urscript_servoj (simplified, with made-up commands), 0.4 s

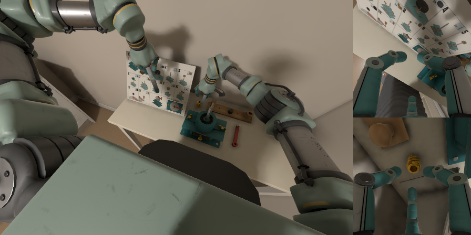R joints 75 -2 -84 53 -134 95 76, 597 63 93, 7 10 -99, -65 76 4, 43, tips 0 -29 147, 26 15 146, -26 15 147. L joints 118 60 -109 123 -124 98 14, 471 304 299, 31 6 -95, 90 -35 28, 78, tips 0 19 146, 17 -10 147, -90 -52 134. Torso joints 480. Base. Camera 91 28 641, 49 20 -85, 37 -93 0
right: servoj([1.3160, -0.0343, -1.4682, 0.9296, -2.3343, 1.6494, 1.3317])
right: rq_move(178)
right: set_thumb([0.000, -0.029, 0.147])
right: set_index([0.026, 0.015, 0.146])
right: set_middle([-0.026, 0.015, 0.147])
left: servoj([2.0512, 1.0385, -1.9004, 2.1536, -2.1608, 1.7040, 0.2385])
left: rq_move(115)
left: set_thumb([0.000, 0.019, 0.146])
left: set_index([0.017, -0.010, 0.147])
left: set_middle([-0.090, -0.052, 0.134])
set_torso([0.480])
set_base([0.000, 0.000, 0.0000])

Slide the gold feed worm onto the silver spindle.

right: servoj([1.2874, -0.0542, -1.4705, 0.8877, -2.3391, 1.6086, 1.3119])
right: rq_move(177)
right: set_thumb([0.000, -0.029, 0.146])
right: set_index([0.025, 0.015, 0.146])
right: set_middle([-0.026, 0.014, 0.146])
left: rq_move(114)
set_base([0.000, 0.000, -0.0005])
